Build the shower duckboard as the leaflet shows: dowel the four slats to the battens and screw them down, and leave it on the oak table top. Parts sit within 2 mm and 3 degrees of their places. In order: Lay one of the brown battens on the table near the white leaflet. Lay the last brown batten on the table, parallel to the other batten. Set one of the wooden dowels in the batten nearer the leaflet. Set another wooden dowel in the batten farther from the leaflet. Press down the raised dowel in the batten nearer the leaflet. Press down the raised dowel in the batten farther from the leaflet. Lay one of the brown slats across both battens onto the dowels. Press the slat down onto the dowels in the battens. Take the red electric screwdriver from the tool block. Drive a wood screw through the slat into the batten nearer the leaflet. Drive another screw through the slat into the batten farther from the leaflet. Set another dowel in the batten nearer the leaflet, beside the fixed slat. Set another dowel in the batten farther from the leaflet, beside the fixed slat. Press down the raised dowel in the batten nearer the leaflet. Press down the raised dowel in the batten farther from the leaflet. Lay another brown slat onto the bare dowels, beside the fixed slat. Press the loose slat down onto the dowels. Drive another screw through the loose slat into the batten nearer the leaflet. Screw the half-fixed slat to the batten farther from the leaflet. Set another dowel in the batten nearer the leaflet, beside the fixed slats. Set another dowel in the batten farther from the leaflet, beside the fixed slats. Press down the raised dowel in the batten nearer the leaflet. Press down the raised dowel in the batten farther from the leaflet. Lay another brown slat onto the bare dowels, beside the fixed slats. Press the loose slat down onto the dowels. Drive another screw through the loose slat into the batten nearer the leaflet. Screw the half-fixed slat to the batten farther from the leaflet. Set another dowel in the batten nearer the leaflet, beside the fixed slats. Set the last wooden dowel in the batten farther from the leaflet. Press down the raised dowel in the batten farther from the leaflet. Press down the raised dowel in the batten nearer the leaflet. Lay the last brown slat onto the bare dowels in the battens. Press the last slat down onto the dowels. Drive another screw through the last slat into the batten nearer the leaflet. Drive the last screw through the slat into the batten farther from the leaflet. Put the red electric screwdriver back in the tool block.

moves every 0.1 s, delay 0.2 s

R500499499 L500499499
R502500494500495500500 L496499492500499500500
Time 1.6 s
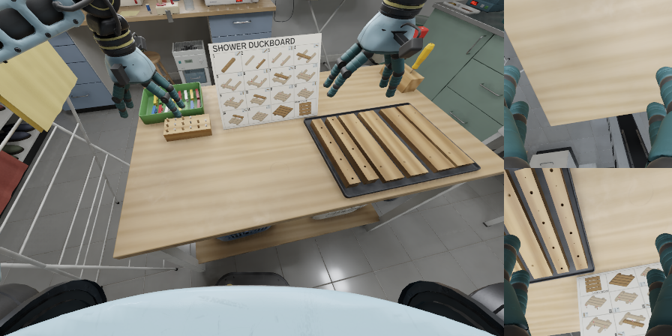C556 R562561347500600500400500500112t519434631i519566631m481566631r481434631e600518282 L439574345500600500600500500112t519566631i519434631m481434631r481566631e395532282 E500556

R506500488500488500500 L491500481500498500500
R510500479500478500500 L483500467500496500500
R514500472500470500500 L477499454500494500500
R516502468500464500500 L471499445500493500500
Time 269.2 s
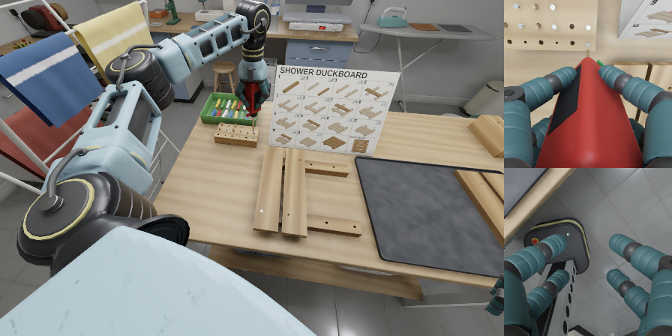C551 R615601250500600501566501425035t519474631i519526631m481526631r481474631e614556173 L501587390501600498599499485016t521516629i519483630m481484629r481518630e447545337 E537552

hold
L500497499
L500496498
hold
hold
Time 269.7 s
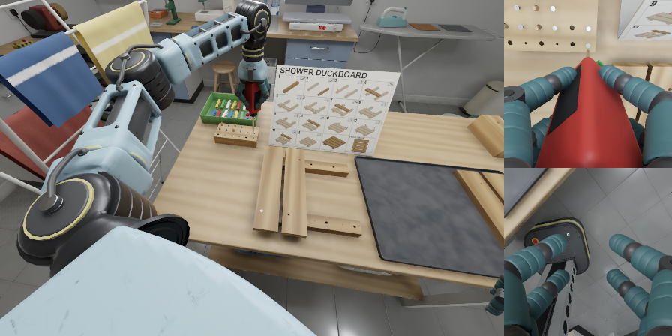C551 R615601250500600501566501425035t519474631i519526631m481526631r481474631e615556173 L501587390501600499599499485016t521516629i519483630m481484629r481518630e447545337 E537552

hold
L500503500
L500508501500499500500
L500510501m500545460
L500508500
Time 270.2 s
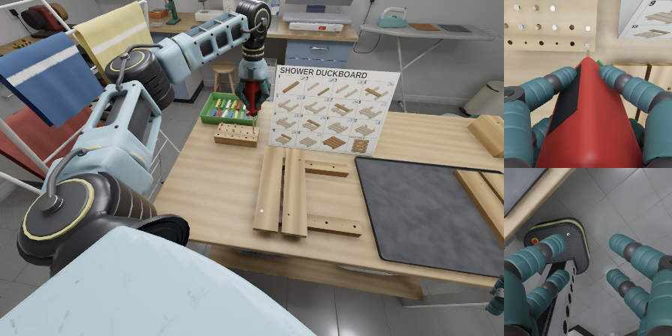C551 R615601250500600501566501425035t519474631i519526631m481526631r481474631e615556173 L502587390501600499599499485016t521516629i519483630m481484629r481518630e447545337 E537552

L500506499
L499506498
L499506498
L499505498
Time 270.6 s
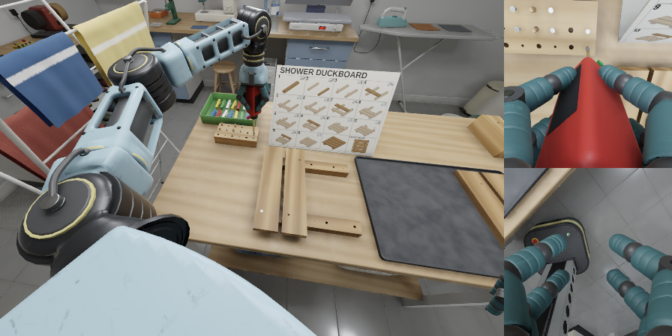C551 R615601250500600501566501425035t519474631i519526631m481526631r481474631e614556173 L502591390501600499599499486016t521516629i519483630m481484629r481518630e447547337 E537552

hold
L499504500
hold
hold
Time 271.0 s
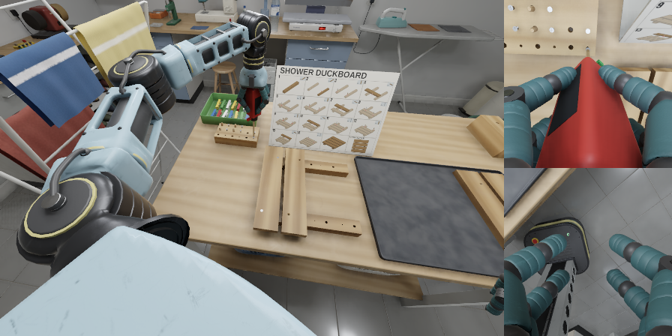C551 R615602250500600501566501425035t519474631i519526631m481526631r481474631e615556174 L502592391501600499599499486016t521516629i519483630m481484629r481518630e447547338 E537552

hold
L499501499
L499495500
L499489500
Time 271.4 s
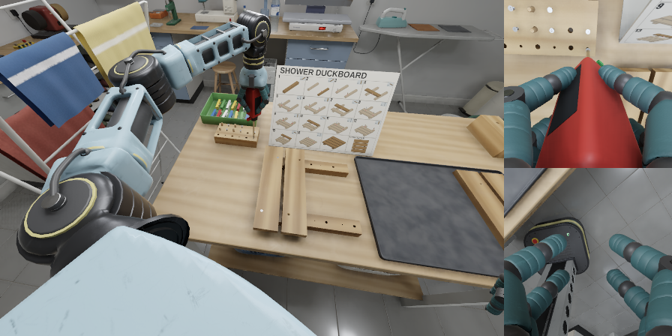C551 R615602250500600501566501425035t519474631i519526631m481526631r481474631e615556174 L502592391501600499599499486016t521516629i519483630m481484629r481518630e447547338 E537552

L499482499
L499478498
L499476497
L500476498
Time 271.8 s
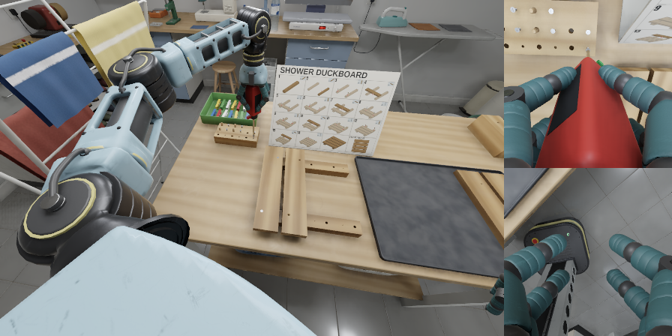C551 R615601250500600500566501425035t519474631i519526631m481526631r481474631e614556173 L502589390501600499599499486016t521516629i519483630m481484629r481518630e447545337 E537552

L500479498
L500482499
L499488499
hold
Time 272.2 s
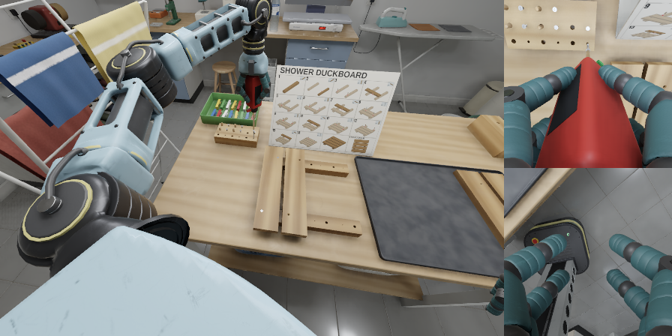C551 R615601250500600501566501425035t519474631i519526631m481526631r481474631e614556173 L502581390501600499599499486016t521516629i519483630m481484629r481518630e449543337 E537552

hold
hold
L509493491
L520487483
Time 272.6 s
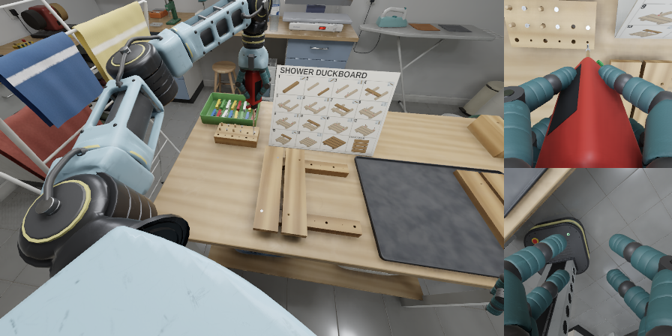C551 R615601250500600501566501425035t519474631i519526631m481526631r481474631e615556173 L502579390501600499599499486016t521516629i519483630m481484629r481518630e449542337 E537552

L534481472
L543479465
L551483459e526491498
L554490457500501500500e531492498
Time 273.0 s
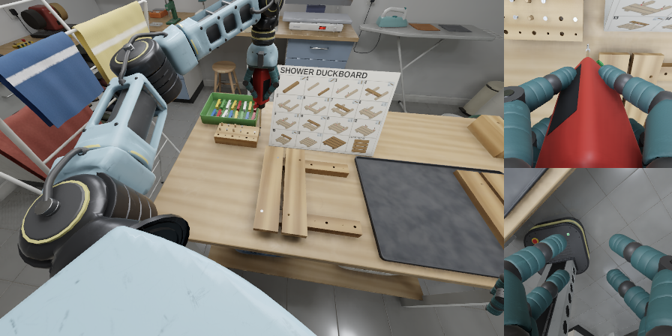C551 R615601250500600500566501425035t519474631i519526631m481526631r481474631e615556173 L510575384501600499599499486016t521516629i519483630m481484629r481518630e452541337 E537552

L555499457e533495497
L553505458
L546509463
L538510469
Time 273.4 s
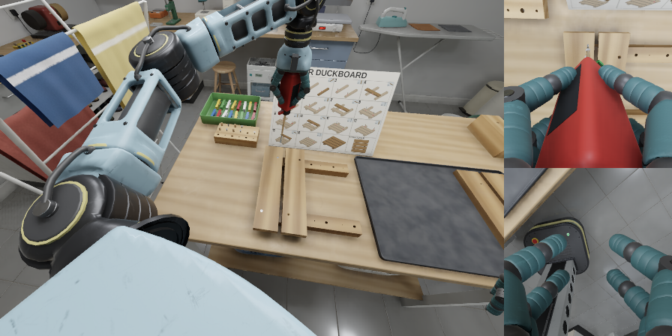C551 R615601250500600501566501425035t519474631i519526631m481526631r481474631e614556173 L529573370500600499599500485016t521516629i519483630m481484629r481518630e461538337 E537552

L527509477500500499500
L517507484
L509503491
hold
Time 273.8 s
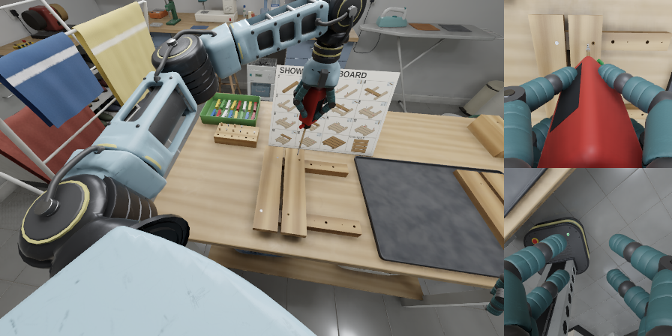C551 R615602250499600501566501425035t519474631i519526631m481526631r481474631e614556173 L542576360500600499599500485015t522515629i519484630m481485629r481518631e470539336 E537552

hold
hold
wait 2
L497499500t496469481i501543468m501543462r501455469
hold
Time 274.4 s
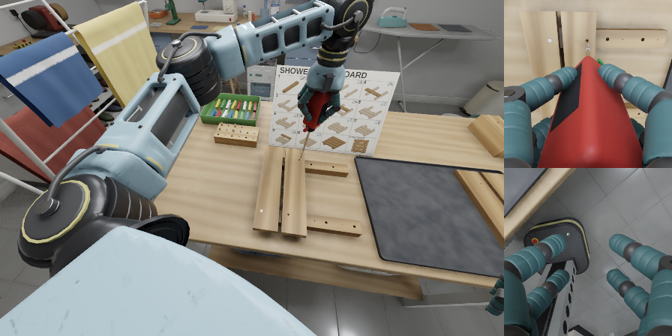C551 R615602250499600501566501425035t519474631i519526631m481526631r481474631e614556173 L544577359501600499599499485015t522515629i519484630m481485629r481518631e472539335 E537552

hold
hold
hold
L498504500
L498508502
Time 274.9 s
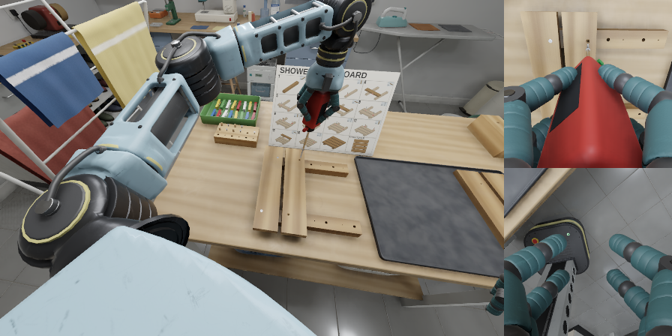C551 R615601250500600501566501425035t519474631i519526631m481526631r481474631e614556173 L543577359501600499599499485016t521516629i519484630m481485629r481518631e472539336 E537552

L498507502
L498503501
hold
hold
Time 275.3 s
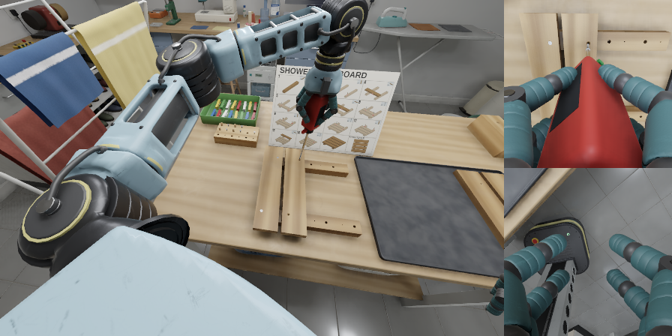C551 R615602250499600501566501425035t519474631i519526631m481526631r481474631e614556173 L543580360501600499599499485016t521516629i519484630m481485629r481518631e472541336 E537552

Li501543468m501544462r501455468
hold
L499501499
L499503498
L499505498i501543468m501543462r501455468
L499505499i501543468m501543462r501455468
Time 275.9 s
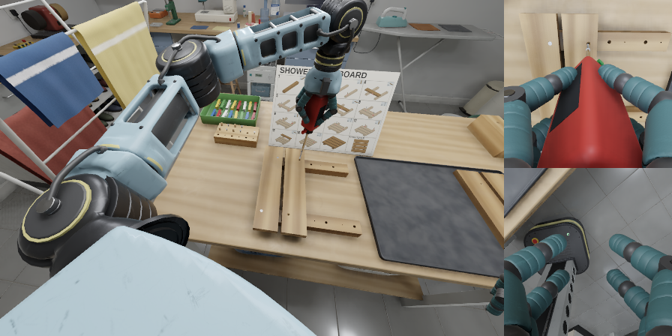C551 R615601250500600501566501425035t519474631i519526631m481526631r481474631e614556173 L543580360501600499599499485016t521516629i519484630m481485629r481518631e472541336 E537552

Li501543468m501543462r501455468
Li501543468m501543462r501455468
Li501543468m501543462r501455468
Li501543468m501543462r501455468
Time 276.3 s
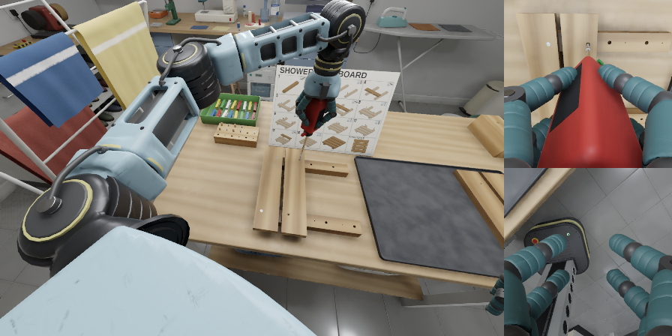C551 R615601250499600501566501425035t519474631i519526631m481526631r481474631e614556173 L544582360501600499599499485016t521516629i519484630m481485629r481518631e471542336 E537552

Lt496469480i501543468m501543462r501455468
L498499499i501543468m501543462r501455468
L498503499i501543468m501543462r501455468
L498508499i501543468m501544462r501455468
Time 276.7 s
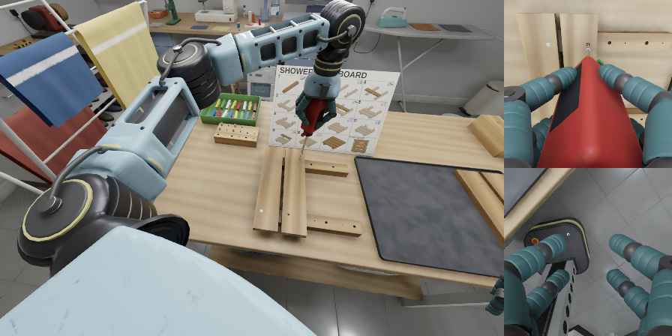C551 R615602250500600501566501425035t519474631i519526631m481526631r481474631e614556173 L544582360501600499599499485016t521516629i519484630m481485629r481518631e471542336 E537552

L498510500i501543468m501544462r501455468
L498510500i501543468m501544463r501455468
L498508499i501543468m501544463r501455468
L498507499i501543468m501544463r501455468
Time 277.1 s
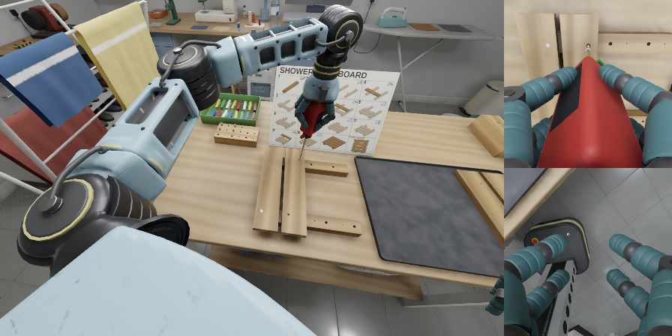C551 R615601250499600501566501425035t519474631i519526631m481526631r481474631e614556173 L543585360501600499599499485016t521516629i519484630m481485629r481518631e471543336 E537552

L499507499i501543468m501544463r502455468
L499509500i501543468m501543463r502455468
L499511501i501543468m501543463r502455468
L499511501i501543468m501543463r502455468
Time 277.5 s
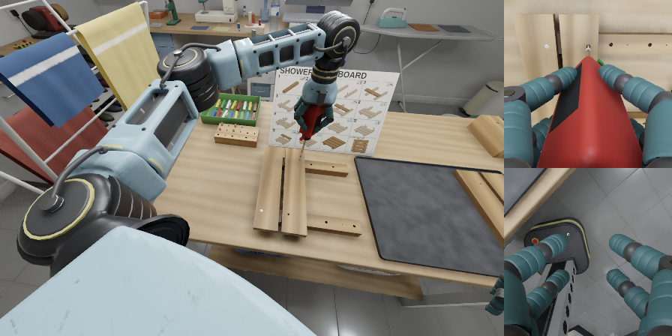C551 R615602250500600501566501425035t519474631i519526631m481526631r481474631e615556174 L543586360501600500599499485016t521516629i519484630m481485629r481518631e471544337 E537552

L499511501499500501500t497470482i500544466m500543468r500454464
L499512501
hold
hold
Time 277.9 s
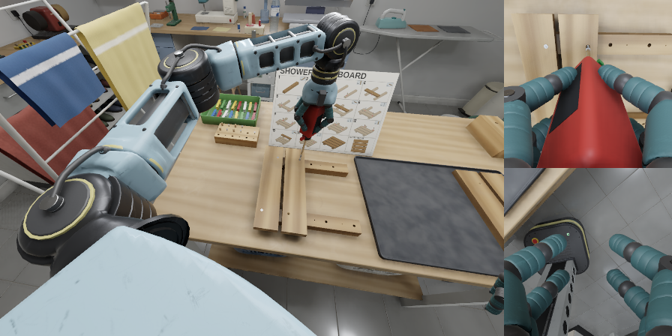C551 R615602251500600501566501425035t519474631i519526631m481526631r481474631e615556175 L544587361501600500599499486015t521515629i519484630m481485629r481518630e471544338 E537552

L498512501
hold
L498512501
hold
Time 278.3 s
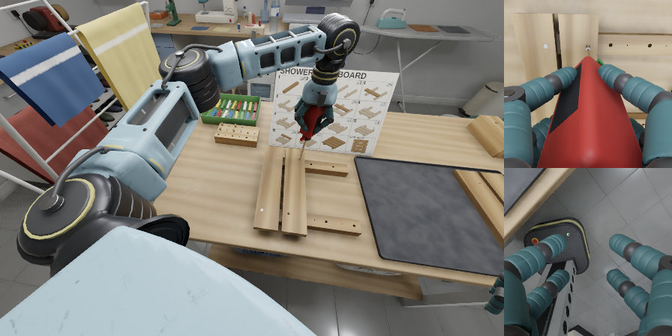C551 R615602251500600501566501425035t519474631i519526631m481526631r481474631e615556175 L544587361501600500599499486015t521515629i519484630m481485629r481518630e472544338 E537552

hold
L498512501
hold
L498512501
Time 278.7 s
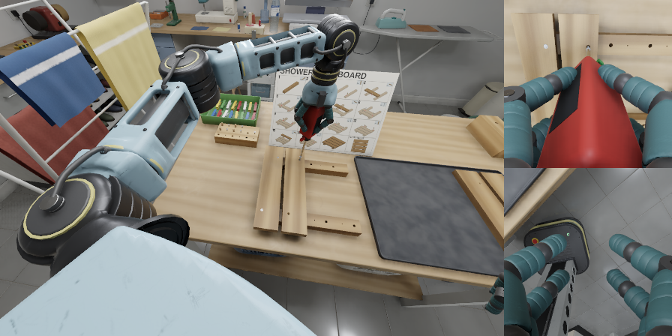C551 R615602251500600501566501425035t519474631i519526631m481526631r481474631e615556175 L544588361501600500599499486015t521515629i519484630m481485629r481518630e471544338 E537552

hold
L499512501
hold
hold
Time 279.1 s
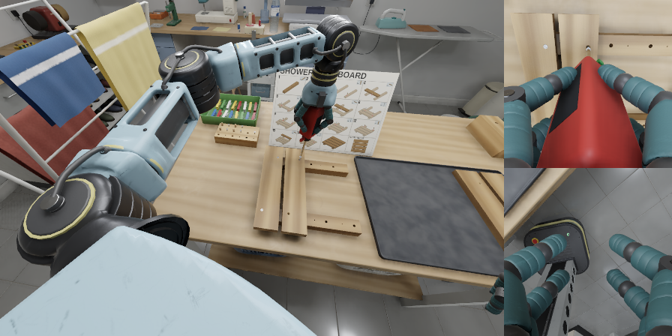C551 R615602251500600501566501425035t519474631i519526631m481526631r481474631e615556175 L544588361501600500599499486015t521515629i519484630m481485629r481518630e471545338 E537552

L498512501
hold
L498512500
hold
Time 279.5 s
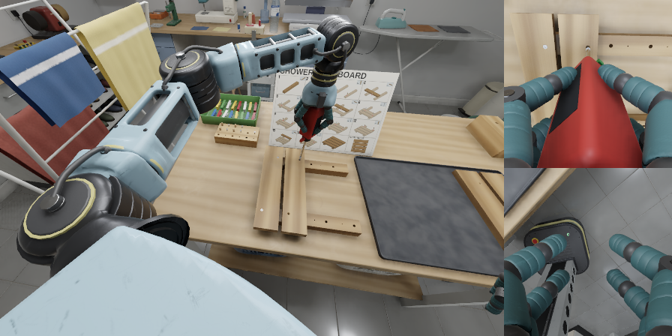C551 R615602251500600501566501425035t519474631i519526631m481526631r481474631e615556175 L544588361501600500599499486015t521515629i519484630m481485629r481518630e471545338 E537552

L498512501
L498512501
hold
L499512501
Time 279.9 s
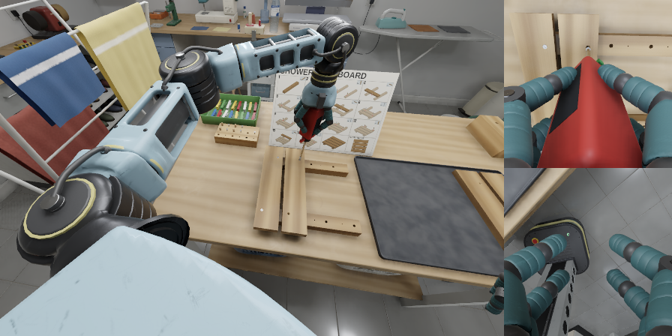C551 R615602251500600501566501425035t519474631i519526631m481526631r481474631e615556175 L544589361501600500599499487015t521515629i519484630m481485629r481518630e471545338 E537552

L499512501
hold
L498512500
L498512500
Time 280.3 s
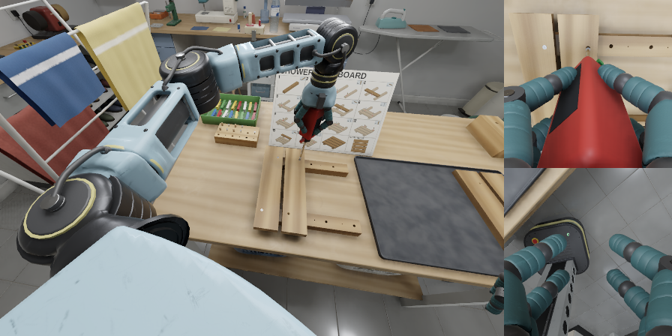C551 R615602251500600501566501425035t519474631i519526631m481526631r481474631e615556175 L544589361501600500599499487015t521515629i519484630m481485629r481518630e471545338 E537552

L498512501
L498512501
L498512501
L498513500
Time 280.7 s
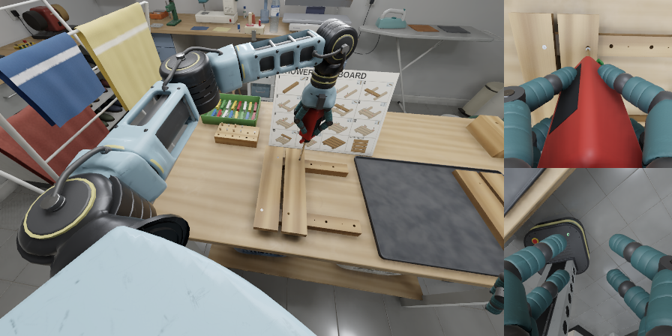C551 R615602251500600501566501425035t519474631i519526631m481526631r481474631e615556175 L544589361501600500599499487015t521515629i519484630m481485629r481518630e471545338 E537552

hold
hold
L498513501
hold
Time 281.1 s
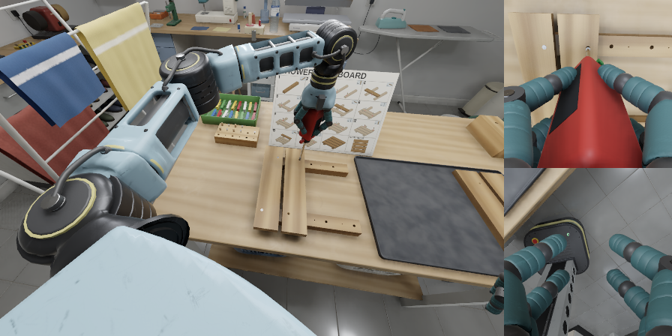C551 R615602251500600501566501425035t519474631i519526631m481526631r481474631e615556175 L544590361501600500599499487015t521515629i519484630m481485629r481518630e471545338 E537552

hold
L499513501
hold
hold
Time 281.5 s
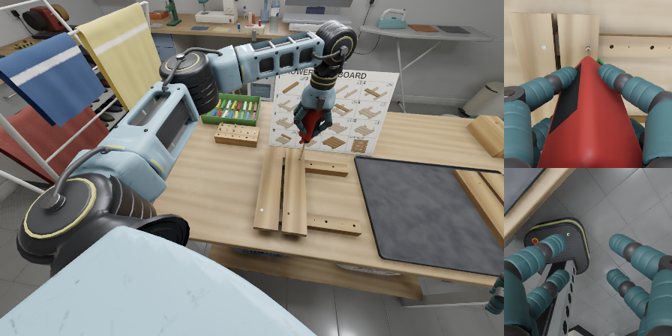C551 R615602251500600501566501425035t519474631i519526631m481526631r481474631e615556175 L544590361501600500599499487015t521515629i519484630m481485629r481518630e471545338 E537552

L498512501
hold
hold
hold
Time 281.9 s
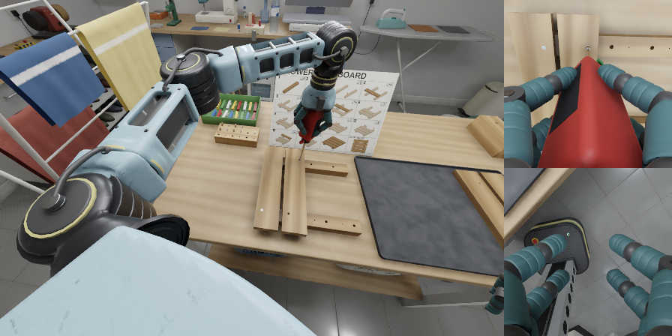C551 R615602251500600501566501425035t519474631i519526631m481526631r481474631e615556175 L544590361501600500599499487015t521515629i519484630m481485629r481518630e471546338 E537552

hold
hold
hold
L498511500
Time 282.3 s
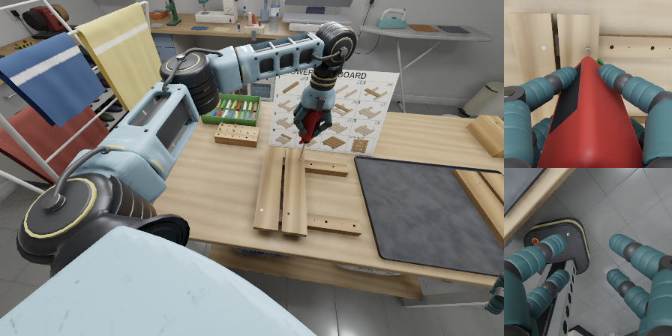C551 R615602251500600501566501425035t519474631i519526631m481526631r481474631e615556175 L544591361501600500599499487015t521515629i519484630m481485629r481518630e471546338 E537552

hold
L498512500
hold
hold
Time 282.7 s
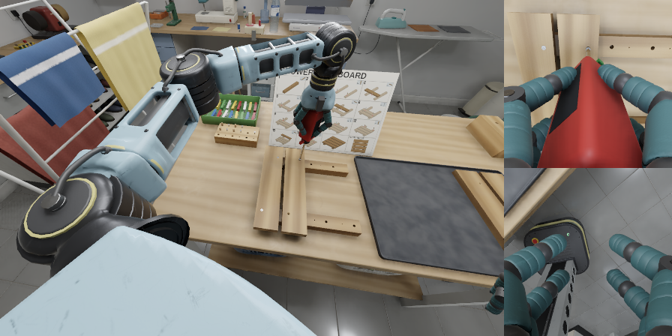C551 R615602251500600501566501425035t519474631i519526631m481526631r481474631e615556175 L544591361501600500599499487015t521515629i519484630m481485629r481518630e471546338 E537552

L499512501
hold
L498513501
hold
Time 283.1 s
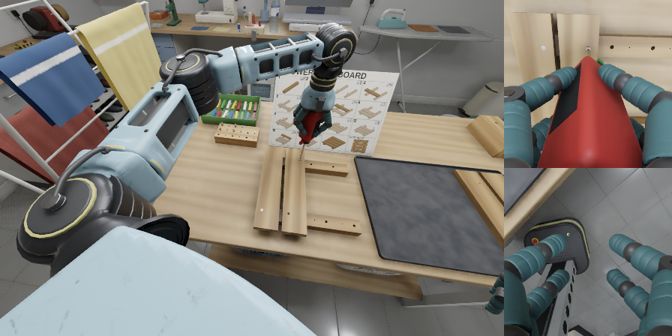C551 R615602251500600501566501425035t519474631i519526631m481526631r481474631e615556175 L544591361501600500599499487015t521515629i519484630m481485629r481518630e471546338 E537552

L498513501
hold
L499513501
L499514501
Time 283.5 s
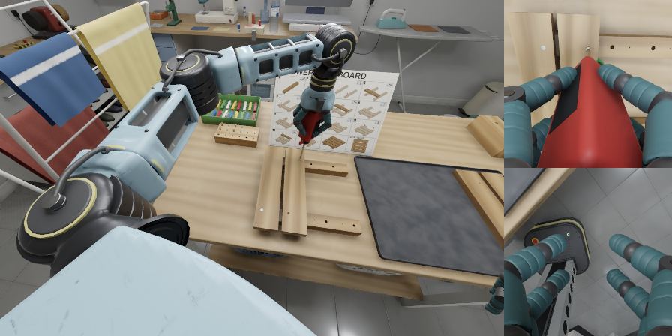C551 R615602251500600501566501425035t519474631i519526631m481526631r481474631e615556175 L544591361501600500599499487015t521515628i519484630m481485629r481518630e471546338 E537552

hold
L498514501
hold
L498514501
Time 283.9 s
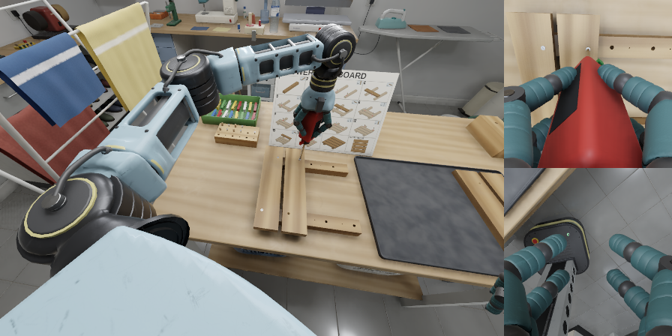C551 R616602251500600501566501425035t519474631i519526631m481526631r481474631e615556175 L544591361501600500599499487015t521515628i519484630m481485629r481518630e471546338 E537552

L499514501
L499515501
hold
hold
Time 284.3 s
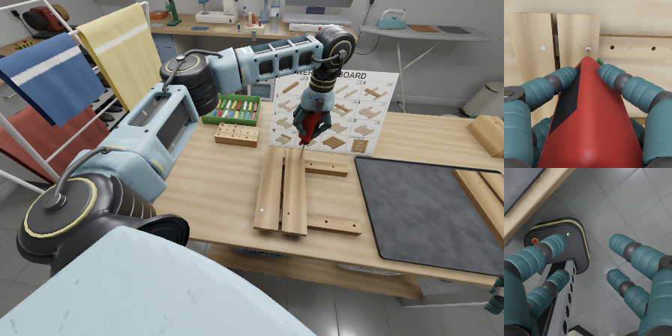C551 R615601251500600501566501425035t519474631i519526631m481526631r481474631e615556175 L544592361501600500599499487015t521515628i519484630m481485629r481518630e471546338 E537552

L499515501
hold
hold
L498506501
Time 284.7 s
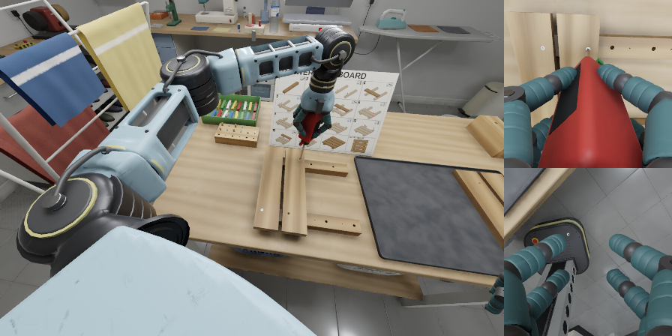C551 R615601251500600501566501425035t519474631i519526631m481526631r481474631e615556175 L544592361501600500599499488015t522515628i519484630m481485629r481518630e471546338 E537552

L498497502
L496486502
L491475503
L477465509
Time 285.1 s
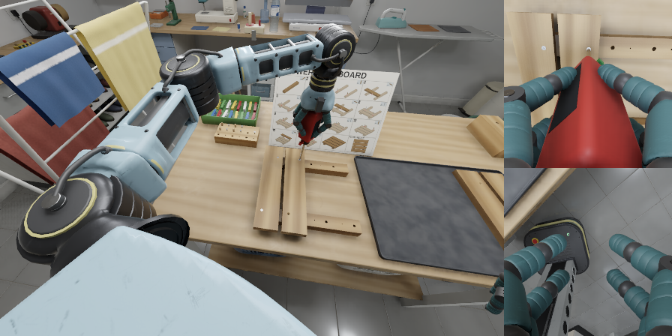C551 R615602250499600500566501425035t519474631i519526631m481526631r481474631e614556174 L543591360500600499599499487015t521515629i519484630m481485629r481518630e470545337 E537552

L463464517
L451466526
L445470532
L441477535
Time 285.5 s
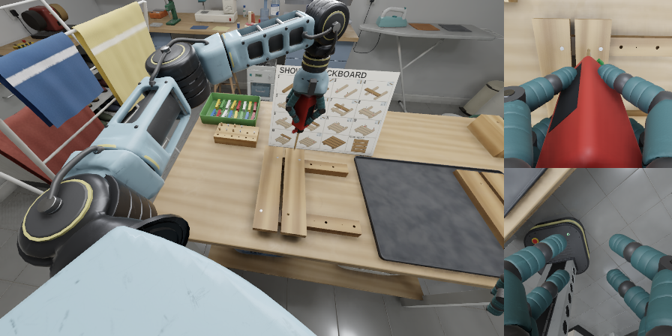C551 R615601250500600501566501425035t519474631i519526631m481526631r481474631e614556173 L533579366501600499599499486015t521515629i519484630m481485629r481518630e463541338 E537552

L438484536
L437491537
L436496537
L436503537
